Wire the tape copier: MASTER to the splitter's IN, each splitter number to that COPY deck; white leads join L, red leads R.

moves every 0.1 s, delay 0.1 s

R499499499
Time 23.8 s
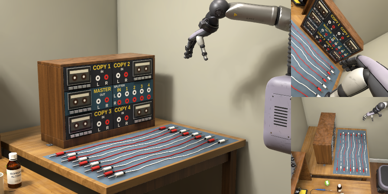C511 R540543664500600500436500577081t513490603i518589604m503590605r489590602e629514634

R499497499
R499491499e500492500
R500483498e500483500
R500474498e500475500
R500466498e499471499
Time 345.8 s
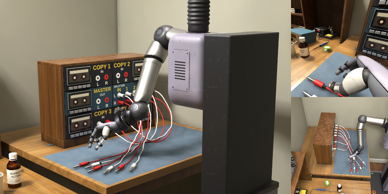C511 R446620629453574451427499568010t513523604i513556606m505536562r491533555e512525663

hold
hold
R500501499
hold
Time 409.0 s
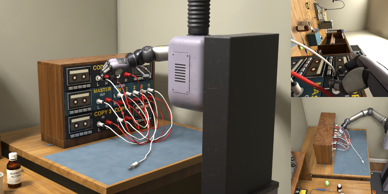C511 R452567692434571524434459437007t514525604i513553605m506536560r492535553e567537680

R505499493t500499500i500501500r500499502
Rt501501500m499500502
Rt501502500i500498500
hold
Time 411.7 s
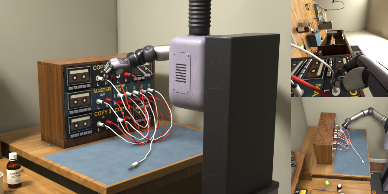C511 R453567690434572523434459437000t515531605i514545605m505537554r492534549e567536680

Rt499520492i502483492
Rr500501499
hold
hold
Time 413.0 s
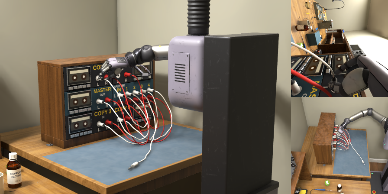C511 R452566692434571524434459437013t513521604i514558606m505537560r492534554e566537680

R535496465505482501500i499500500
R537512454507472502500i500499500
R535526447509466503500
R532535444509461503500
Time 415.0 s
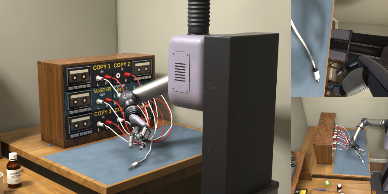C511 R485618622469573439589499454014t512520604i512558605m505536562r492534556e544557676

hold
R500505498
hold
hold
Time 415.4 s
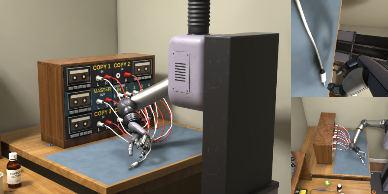C511 R485623620470573439590500456014t512520604i512558605m505536562r492534556e540560674

hold
R499499499e497495501
Re490483503
Re482471504
Re479463504
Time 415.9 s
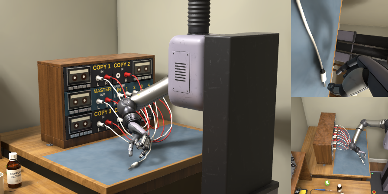C511 R485623620470573439590500456014t512520604i512558605m505536562r492534556e540559674

Re475461501
Re475462498
Re472461494
Re472462491
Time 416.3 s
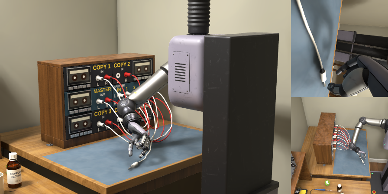C511 R485623620470573439590500456014t512520604i512558605m505536562r492534556e532547675

Re470464488
hold
hold
hold
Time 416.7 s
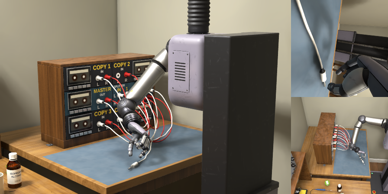C511 R485623620470573439590500456014t512520604i512558605m505536562r492534556e524536672

hold
hold
hold
R500509499e495503497
R500518499
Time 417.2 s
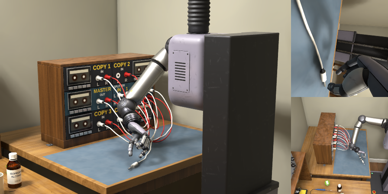C511 R485623620470573439590500455014t512520604i512558605m505536562r492534556e523535672

R500524499e498523498
R500523499e505526501
R500516499e507522502
R501509500
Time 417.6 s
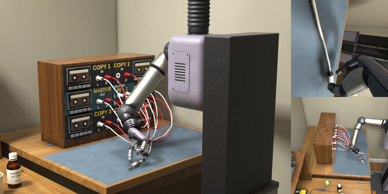C511 R485629620470573439590500456014t512520604i512558605m505536562r492534556e522541671

hold
hold
hold
Rt501504500i501496500
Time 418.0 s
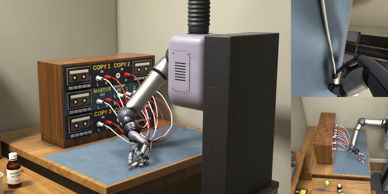C511 R485631620470573439590500456014t512520604i512558605m505536562r492534556e523544671

Ri501495500
Rt501505500
Rt501504500i501494500
Rt501504500i501494500
Rt501504500i501493500
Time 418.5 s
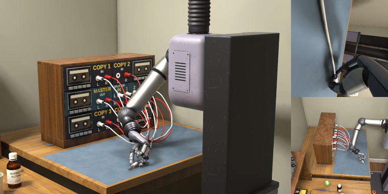C511 R485631620470573439590500456009t512525604i512556606m505536562r492534556e523544671

R498501499501501500500t500504500i501491499
Rt500504500i501490499
Rt500504500i501489499
Rt501504499i502490497
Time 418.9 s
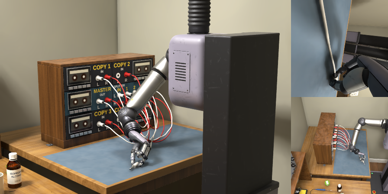C511 R485631620470573439589499455003t512529605i512553607m505536562r492534556e523544671

Rt502514494i504481492m500500498r500500498
Rt503523489i505473486m500500497
R499500500t503525488i506470485r500500497
R499490502t503523489m500500497e508497505
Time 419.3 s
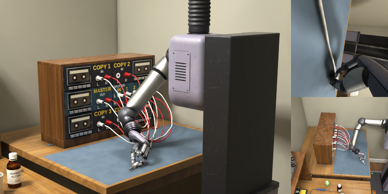C511 R485631620470573439589499455000t513531604i514551606m505536561r492534554e523543671

R500476504500501500500r500500498e517493510
R503457511499504500500t503521491i505474488m500500497r500500498e536490518
R508445520498510500500t502514495i503482493r500500498e551485522
R511443531495520500500t502512496i503484494m500500497r500500498e568489523
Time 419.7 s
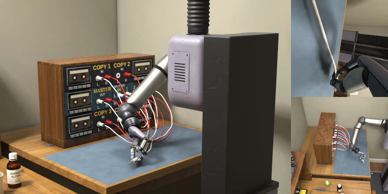C511 R485625621469573439589499454001t512530604i513550606m506537558r492534552e528542674

R512446540493529499500t502515495i503482493r500500498e578490519
R513452544490536499500t502518493i504479491m500500498r500500498e582490513
R512455545489539498500t503521491i505477490m500501498r500501498
R510457545489540499500t503524489i505475488
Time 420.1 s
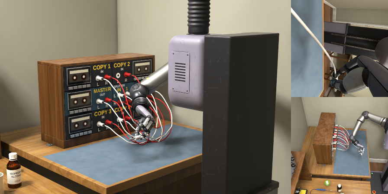C511 R488608633454570445573495432001t513529604i513550606m506537555r492534549e551538681

R508457546489541498500t503526488i505473487
R506458548490541499500r500501499e569501487
R504458550489541499500t503519492i504480491m500500499
R502458552489540499500t502512496i502487495
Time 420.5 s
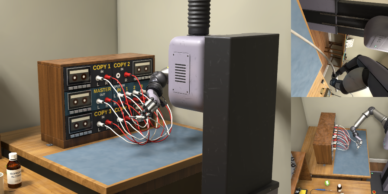C511 R490594648434565463537485408001t512529604i514549606m506538553r492535547e574535679

R500458555489540498500
R496457557490540498500
R494457558490541498500
R492457560490541499500
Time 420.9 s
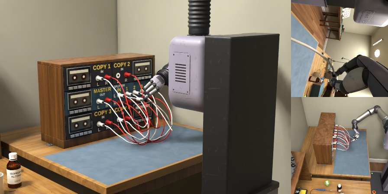C511 R491581666424564487494474404002t513529604i514550606m506538552r492536547e590535673

R491458561490541499500
R487461562490539499500
R483466560491536499500t503516494i502484494
R476481552493527500500t503518493i503482493
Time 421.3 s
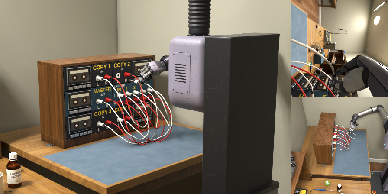C511 R488568687426565515453464419002t513529604i514550606m506538552r492536547e595534670

R470496541496518500500t503521492i503479491
R469508530t503523490i500476488
R472513521t506524489i498474486
R481511512t508523490i503476489
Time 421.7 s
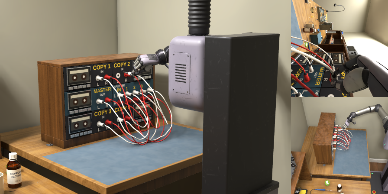C511 R480564702431567528435460436001t510530604i515549606m506538552r492536547e589532673

Rt507515494i502484494r499501500
Rt505513496i501488496
Rt502513496i502487496
Rt499513496
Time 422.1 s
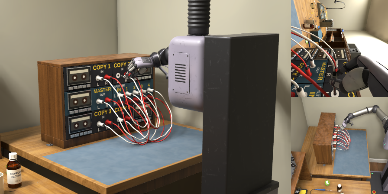C511 R475567706431567529434460436002t516529604i513550606m506538552r491537547e584534676

Ri502486495
hold
hold
hold
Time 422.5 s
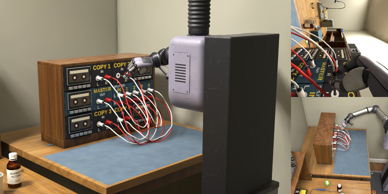C511 R475567706431567529434460436002t515529605i513550606m506538552r491537547e584534676

hold
hold
hold
hold
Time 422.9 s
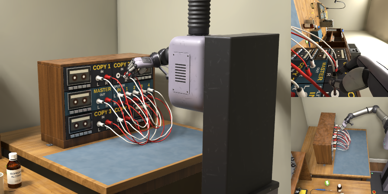C511 R475567706431567529434460436002t515529605i513550606m506538552r491537547e584534676

hold
R498498501499495500500
R497498504499490499500
R496498507499487498500t499513495
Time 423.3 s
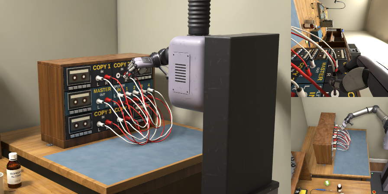C511 R475567706431567528435460436002t515529605i513550606m506538552r491537547e584534676

R494498509499487498500
R491498510499491499500
R489499511
R488499512
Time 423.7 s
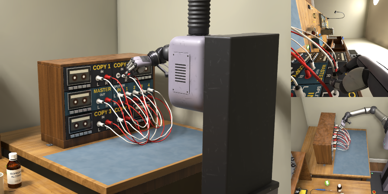C511 R474567708429568518443460428002t514529604i513550606m506538552r491537547e577535678

R488498511
R491499507
R494499505t499515495i503484494
Rt498518493i503481492
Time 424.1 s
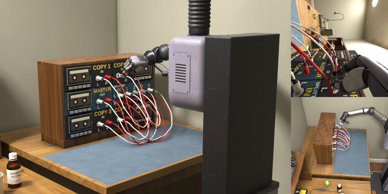C511 R471567712429569516445459427002t515529604i513550606m506538552r491537547e571536680

Rt498521492i504479491
Rt498523490i502476489
Rt499525488i502474487
Rt500526488i504473486
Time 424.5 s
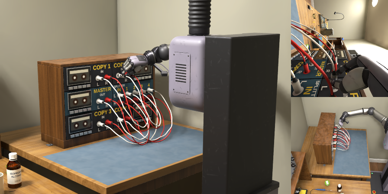C511 R470567712429569516444459428001t515530604i514550606m506538552r491537547e571537680

Rt499525488
hold
hold
R498499500t499516494i503483493
R499499499t500503499i501497499
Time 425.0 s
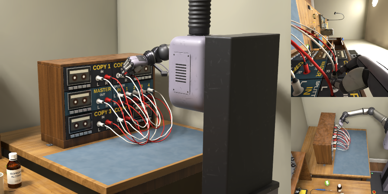C511 R470567712429569516444459427001t515530604i514550606m506538552r491537547e571537680

R500499498t500499500i499501500
R501499497t500497500i499502500
R503499494499504499500t500497500i499503500
R505500491498507497500t499496500i499504499m500500501r500499501
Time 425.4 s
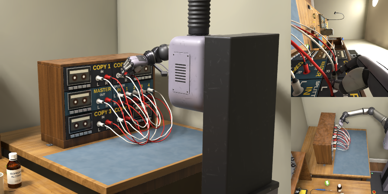C511 R470567712429568516444459428005t516527604i514552606m506538552r491537547e571536680

R506500488497510496500t498497500i499503499m500500502r500498504
R506500488497511496500t498499500i500501499m500500505r501498505
R504500491497508498500t498500500m500498505r501498506
Ri500499500m500499506
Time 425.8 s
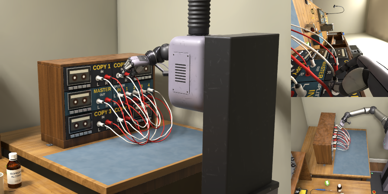C511 R472567709434572521435460435009t514524604i513555605m506537556r492534551e576535678

Rr500500503
Rm500501503
Rm500500502
hold
Rt499504500i500495500
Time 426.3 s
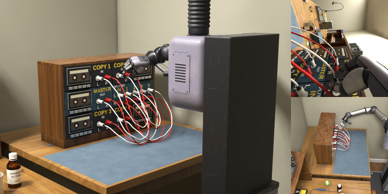C511 R473567709434572522434459437009t513524604i513555605m506536561r492534555e578535678

hold
Rt500504500i501495500
Rt500504500i500495500
Rt500504500i500495500
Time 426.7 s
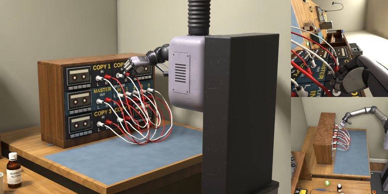C511 R473567709434572522434459437002t512528604i513549606m506536562r492534555e578535678

Rt500504500i500494500
Rt500501499
Rt501508497i502491496r500500499
Rt502515494i503486493m500500498r500500497
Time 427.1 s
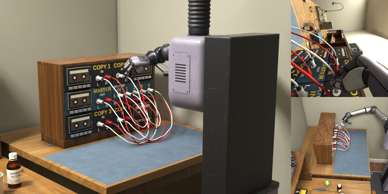C511 R473567709434572522434459437000t512529605i513546606m506536562r492534555e578535678

Rt502520493i504481491m500500497
R498499501r500500498
R494498504m500500497r500500498
R490498509r500500498
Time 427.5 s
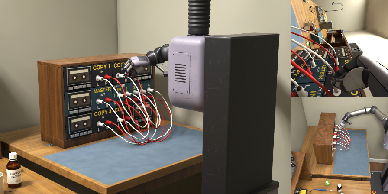C511 R473567709434572522434459437000t513531604i514544605m506536559r492534552e578535678

R487499513m500500497r500500498e484505505
R487499514501501500500e485506505
Rm500500497r500500498
hold
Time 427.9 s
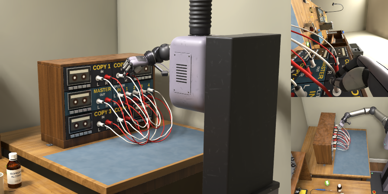C511 R471567709435573520435459436000t517531605i514541604m506536556r492534550e575536679

hold
Rt498519492m500501499r500501499
hold
hold
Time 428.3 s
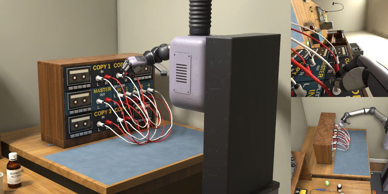C511 R470568710435573521434459437000t517531605i514540604m506537554r492535548e574537679

Ri503486493m500501499r500501499
hold
R495497509
R494497510
R493497510
hold
R494498510
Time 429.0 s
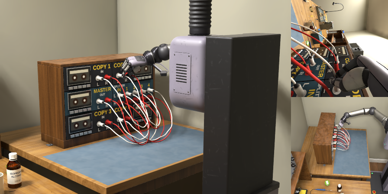C511 R470568711435573521434459436000t517531604i514540604m506538553r492536547e573537679

hold
hold
R495497509
R496498507t498518493i502487494
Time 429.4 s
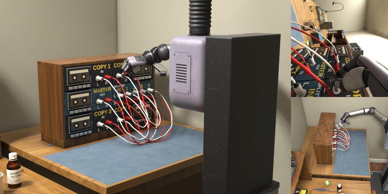C511 R469568711435573521434459437000t517531604i514541604m506538553r492536547e573537679

R499498502t497510496i501496497m500499503r500499503
R500499498t496498499i498508500m500500506r500499505
R500499497t496493500i497513501m499499508r500498508
R500498498t496492500i498514501m499500505
R500497502t496493500m500500502
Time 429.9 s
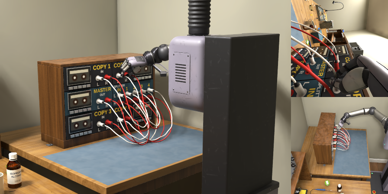C511 R470568711434572522434459437001t516529604i514547604m505537558r492534552e574537679

R500497504t496495500i499503500m500500502
Rt499499500
Rt500501500
Rt501502500
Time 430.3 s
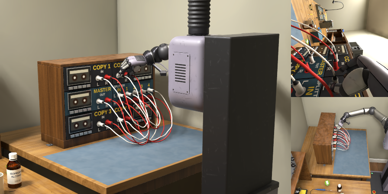C511 R470567712434572522434459437012t512522604i512556605m505537562r492534556e574536679

Ri500499500
hold
Rt500501500
Rt500504500i500496500
hold
Rt500504500i500496500
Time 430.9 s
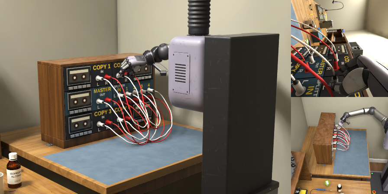C511 R470567712434572522434459437007t512525604i513553605m505537562r492534556e574536679

Rt500499500i500496500
Ri500496500
Rt501504499i501496499
Rt503525491i504478490m500500498r500500498
Rt506540478i508465476m500500497
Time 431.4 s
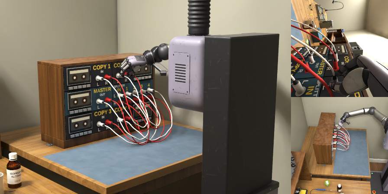C511 R470567712434572522434459437005t512526604i513550605m505537562r492534556e574536679

Rt508544469i510461467r500500497
Rt507542470m500500497
R498498501t507543469i510460466r500500498
R496498503t507542470m500500497r500500498
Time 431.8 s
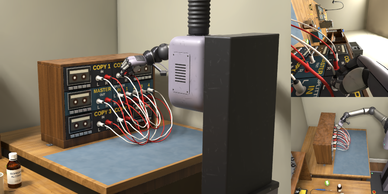C511 R470567712435572522434459437000t513530603i513549605m505537559r492534553e574536679

R493497506t508540471i511458465r500500498
R492497508
R492498508t506540471m500500498r500500498
hold
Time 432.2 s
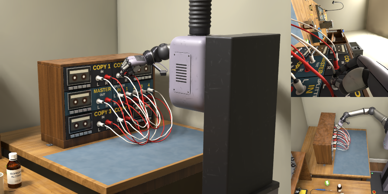C511 R469567713435573522434459437000t515531603i514550604m505537556r492534550e572537679

R493498507500501501500
Ri510458466m500500498r500501498
Rt505541470i510458468
hold
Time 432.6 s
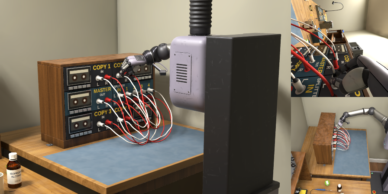C511 R469567713434572521434459437000t515531603i514550604m505537554r492534549e571537680

R494499504t502528485i505471484
R497499501t500505498i501494498m500500501r500500501
R500499499t499499500i500501500
R501499498500501500500t499498500i500503500
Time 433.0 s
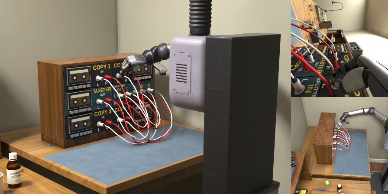C511 R469567713434572521434459437002t517529604i514550604m505537554r492535548e571537680

R504497496t499498500i500504500
R509491494t499494500i500505500m500500501r500499501
R517483490t497492500i499505500m500499504r500499504
R525475485t498495501i499502501m500500505r500499505
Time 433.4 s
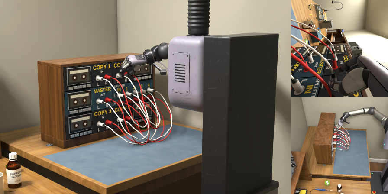C511 R470566713434572522434459437009t516524604i514556605m505537555r492534549e574536679

R531470476t498498501i499501501m500500505r500500505
R536467465m500500504
R537467456t499500500m500500502
R536468452m500500502r500500501
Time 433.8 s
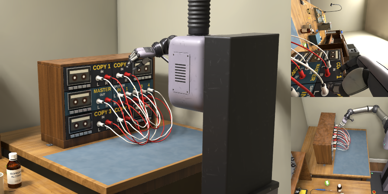C511 R480557705434572522434459438014t513521605i513558606m505536561r492534554e585533675

R532472455
R525478464
R517485474
R509492485
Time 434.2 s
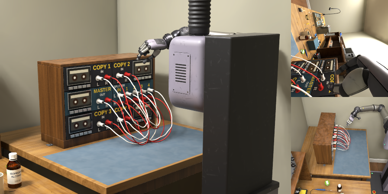C511 R490548692434572522434459438014t513521604i513558606m505536562r492534555e598534668

hold
hold
hold
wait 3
R498500499
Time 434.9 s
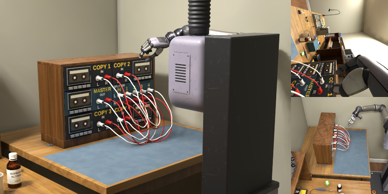C511 R492547689434572522434459437014t513521604i513558606m505536562r492534555e601534666

hold
hold
hold
hold
hold
